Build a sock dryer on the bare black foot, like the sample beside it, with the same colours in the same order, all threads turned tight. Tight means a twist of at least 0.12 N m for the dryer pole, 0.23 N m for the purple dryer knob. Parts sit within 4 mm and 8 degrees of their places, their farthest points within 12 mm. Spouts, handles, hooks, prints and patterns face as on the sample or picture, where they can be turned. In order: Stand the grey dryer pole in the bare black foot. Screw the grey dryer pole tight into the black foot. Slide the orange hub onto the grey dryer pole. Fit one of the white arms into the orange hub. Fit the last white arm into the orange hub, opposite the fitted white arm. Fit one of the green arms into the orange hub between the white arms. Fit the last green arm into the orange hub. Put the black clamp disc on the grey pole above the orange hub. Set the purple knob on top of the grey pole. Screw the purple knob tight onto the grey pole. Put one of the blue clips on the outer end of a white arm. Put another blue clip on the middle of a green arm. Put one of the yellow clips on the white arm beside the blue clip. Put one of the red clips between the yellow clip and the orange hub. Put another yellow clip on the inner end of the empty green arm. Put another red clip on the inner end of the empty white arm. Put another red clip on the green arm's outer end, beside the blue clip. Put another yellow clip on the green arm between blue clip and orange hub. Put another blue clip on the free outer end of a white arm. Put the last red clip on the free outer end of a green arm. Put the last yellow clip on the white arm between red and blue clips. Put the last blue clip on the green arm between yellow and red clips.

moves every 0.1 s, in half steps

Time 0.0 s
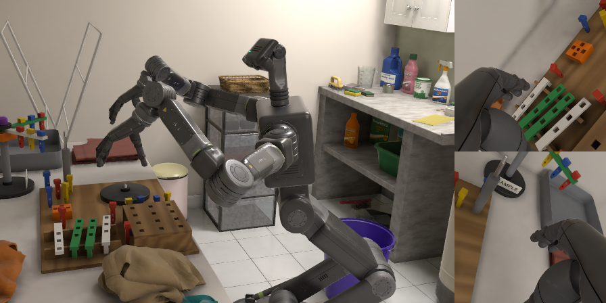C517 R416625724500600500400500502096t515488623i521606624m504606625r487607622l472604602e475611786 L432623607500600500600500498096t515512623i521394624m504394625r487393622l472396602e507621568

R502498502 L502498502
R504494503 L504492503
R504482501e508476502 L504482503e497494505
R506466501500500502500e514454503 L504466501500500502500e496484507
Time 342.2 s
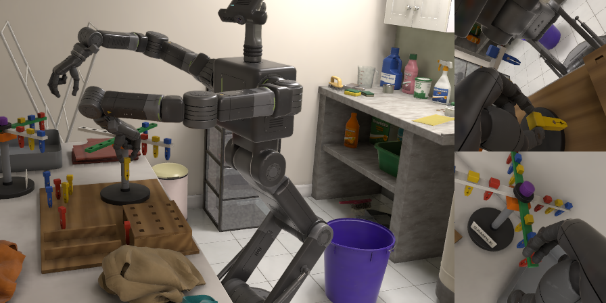C517 R356604738500600500415500448044t515518624i524576626m506576625r490540566l478539560e430565808 L427630644488597520419503442006t515467624i515437625m507457565r490459557l479460552e486585614

L475380554500448492500m500499498r500499499l500499499e491446513
L464390566499440494500e495450515
L452412578498434498500e490454520
L440438586498434502500m500499499r499499499l500499499e487464526
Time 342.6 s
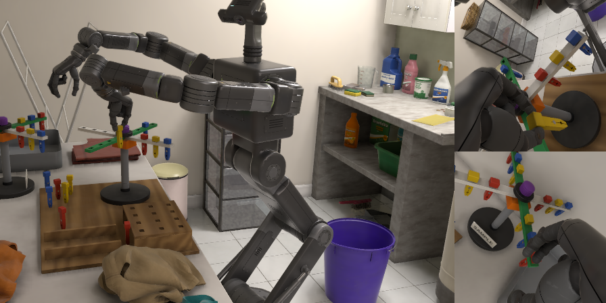C517 R356604738500600500415500448044t515518624i524576626m506576625r490540566l478539560e430566808 L418610658485598513450504413007t515467624i515437625m507455563r490459557l478459551e484575616

L444456574498454508500e483472531
L459462549499490514500e478476540
L477476524497510514500e483484535
L492510509498512508500
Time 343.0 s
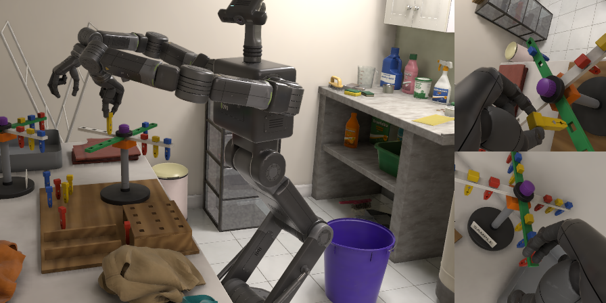C517 R356604738500600500415500448044t515518624i524576626m506576625r490540566l478539560e430566808 L410604667477597510457500410007t515467624i515437625m507455562r490458556l478458551e481570623

L500526500
hold
hold
L504498501500500502500
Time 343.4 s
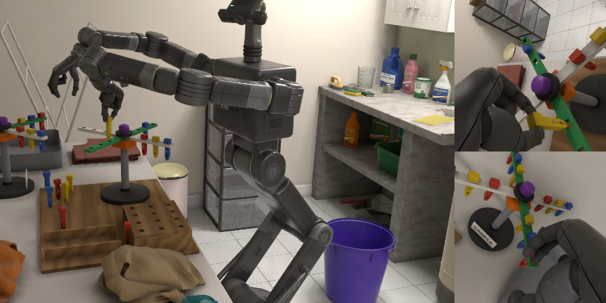C517 R356604737500600500415500448044t515518624i524576626m506576625r490540566l478539560e430565808 L410607667476597511456500410007t515467624i515437625m507455562r490458556l478458551e480572623

hold
hold
hold
hold
L505500497
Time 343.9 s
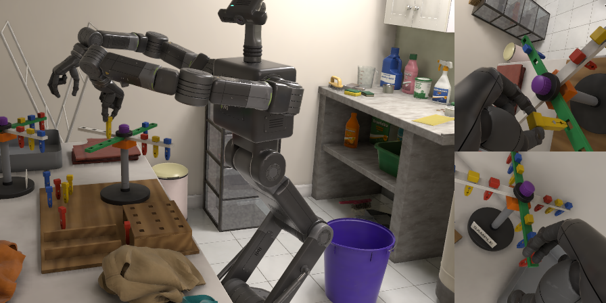C517 R356604738500600500415500448044t515518624i524576626m506576625r490540566l478539560e430566808 L410607667476596511456499410007t515467624i515437625m507455562r490458556l478458551e481572623

L505500497
L505498497
hold
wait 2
L503502496504496499500
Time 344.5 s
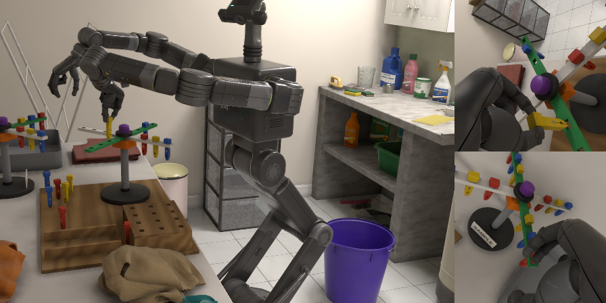C517 R356604738500600500415500448044t515518624i524576626m506576625r490540566l478539560e430566808 L410607667476596511456499410007t515467624i515437625m507455562r490458556l478458551e481572623

L503506496509494498500
L505516497
L504524499
L504532501
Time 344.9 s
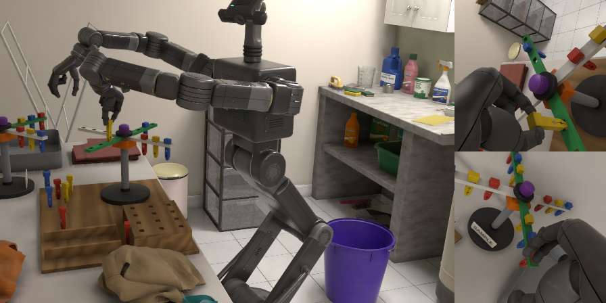C517 R356604738500600500415500448044t515518624i524576626m506576625r490540566l478539560e430566808 L410611666477596514459503409007t515467624i515437625m507455562r490458556l478458551e481575621

L504538501
L502550498
L502556498e501528496
L502538498t502484495r500499500e502516498
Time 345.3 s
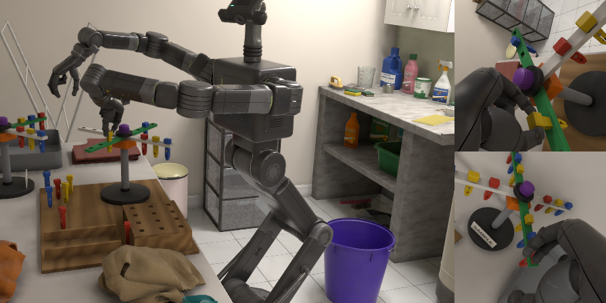C517 R356604738500600500415500448044t515518624i524576626m506576625r490540566l478539560e430566808 L410621667477596514459503409007t515467624i515437625m507455562r490458556l478458551e482580620

L502514500
L504500501
hold
hold
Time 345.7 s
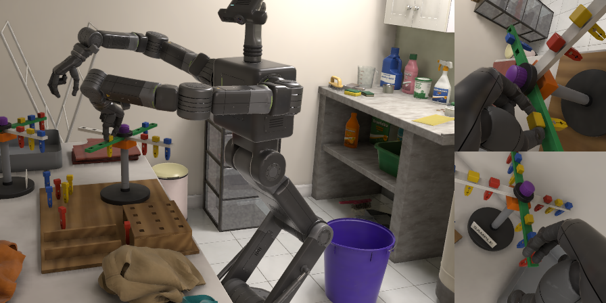C517 R356604738500600500415500448044t515518624i524576626m506576625r490540566l478539560e430565808 L410623667477596514459503409007t515467624i515437625m507455562r490457556l478458551e482581619

hold
Lt501492498i501509498
Lt500501500i500501500
Li500499500
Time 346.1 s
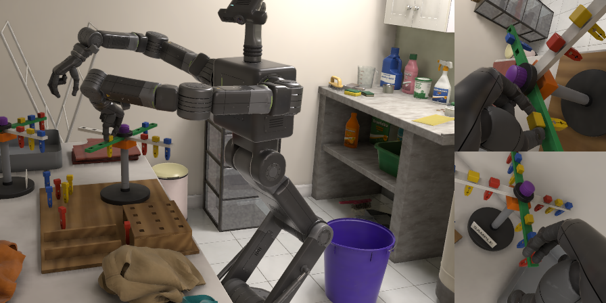C517 R356604738500600500415500448044t515518624i524576626m506576625r490540566l478539560e430565808 L410623667477596514459503409008t515468625i515436626m507455562r490457556l478458551e482581619

Lt500501500i500499500
Lt500501500i500498500
Lt500502500i500498500
Lt500509500i500493500m500501504r500501504l500502503
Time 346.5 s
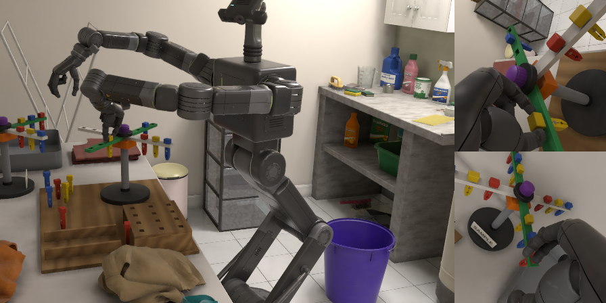C517 R356604738500600500415500448044t515518624i524576626m506576625r490540566l478539560e430565808 L410623667477596514459503409011t515470625i515434626m507455562r490457556l478458551e482581619

Li500494500m500502507l500501503
Li500497500m500502507r500503504l501502505
Lm499500506r500501505l501500503
Lm499500505r500501505l500500503
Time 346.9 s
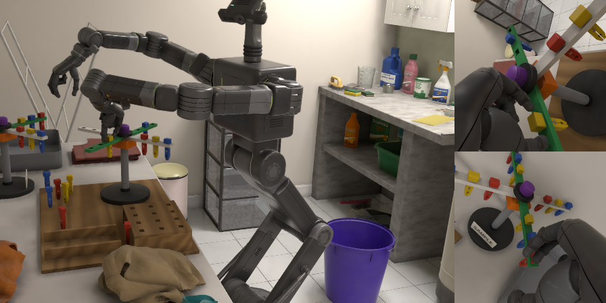C517 R356604738500600500415500448044t515518624i524576626m506576625r490540566l478539560e430565808 L410623667477596514459503409021t515478625i515428626m507457570r490460561l478460555e482581619

Lm500500502r500500504l500500503
Lm500500502l500500502
hold
L502484498r500500501l501501501
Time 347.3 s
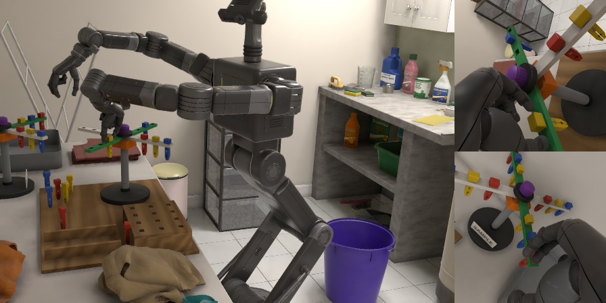C517 R356604738500600500415500448044t515518624i524576626m506576625r490540566l478539560e430565808 L410623667477596514459503409021t515479625i515428626m506457574r490460565l478460558e482581619

L502462498
L506448493500498500500
L509450484500496498500l500500501
L517470469501492496500
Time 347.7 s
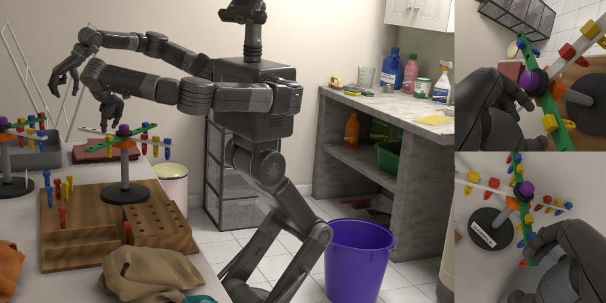C517 R356604738500600500415500448044t515518624i524576626m506576625r490540566l478539560e430565808 L411614664477596513460503408021t515479625i515428626m506457574r490460566l479461559e482577619

L519498455501488494500
L528526434502482492500e536510452
L534542411500476490500e549516441
L542546394498470487500e556520436
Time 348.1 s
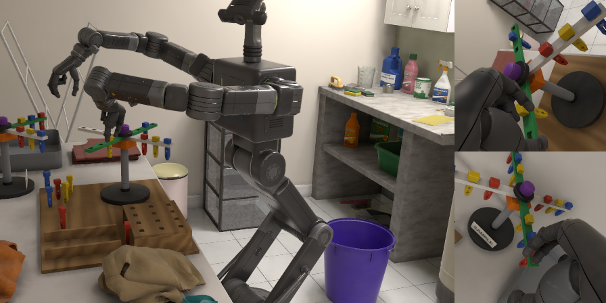C517 R356604738500600500415500448044t515518624i524576626m506576625r490540566l478539560e430566808 L415618652481597511471505404021t515479625i515428626m506457574r490460566l479461560e489579610

L545546387499468485500e559520441
L546544385499468485500e555518448
L546544383499468485500e554518454
L544546384497468487500e555518460
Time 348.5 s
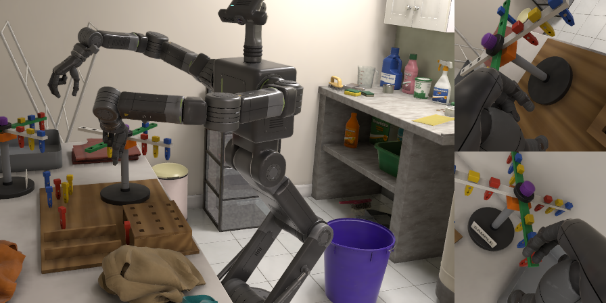C517 R356604738500600500415500448044t515518624i524576626m506576625r490540566l478539560e430566808 L424628629488599507494506400021t515479625i515428626m506457574r490460566l479461560e501583598

L543550386497468487500e548520467
L543554390496468489500e542520472
L542560394494470489500e537522479
L537556408494474491500e526520485
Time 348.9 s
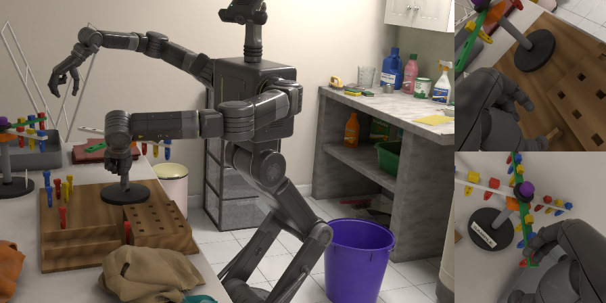C517 R356604737500600500415500448044t515518624i524576626m506576625r490540566l478539560e430565808 L433641604497600502519502402021t515479625i515428626m506457574r490460566l479461560e510587592

L528546430495480493500
L519538455497488495500
L511536474498494498500
L507530487498496500500
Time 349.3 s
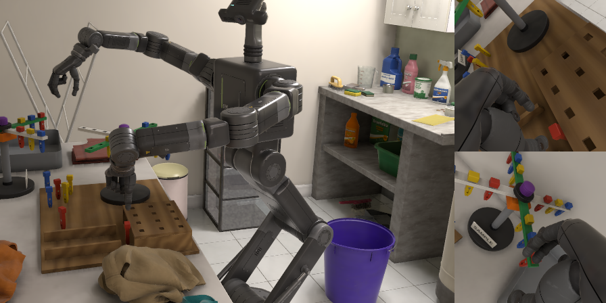C517 R356604738500600500415500448044t515518624i524576626m506576625r490540566l478539560e430565808 L437649595500600500527500404021t515479625i515428626m506457574r490460566l479461560e513591591

hold
hold
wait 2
L502498500
L502498502
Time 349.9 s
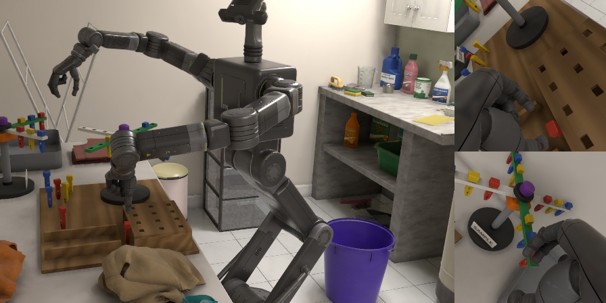C517 R356604738500600500415500448044t515518624i524576626m506576625r490540566l478539560e430565808 L437650594500600500528500404021t515479625i515428626m506457574r490460566l479461560e513592591

hold
L502498502
hold
hold
L502516500
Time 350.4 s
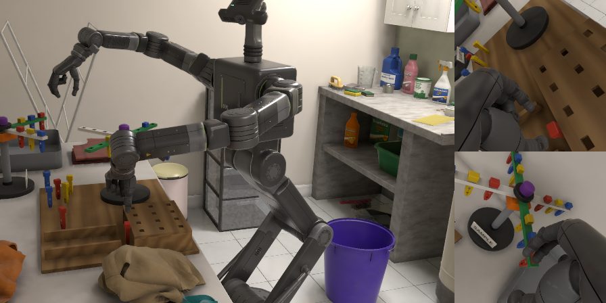C517 R356604738500600500415500448044t515518624i524576626m506576625r490540566l478539560e430565808 L437651595500600500528500404021t515479625i515428626m506457574r490460566l479461560e513592591

L502534500502500500500
L502548498
L502550498500498500500
L502546498500498500500
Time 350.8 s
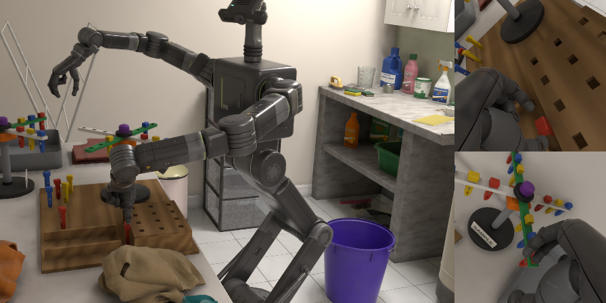C517 R356604738500600500415500448044t515518624i524576626m506576625r490540566l478539560e430565808 L437661595500600500529500404021t515479625i515428626m506457574r490460566l479461560e512597592

L502536498e491514506
L502520500
hold
hold
hold
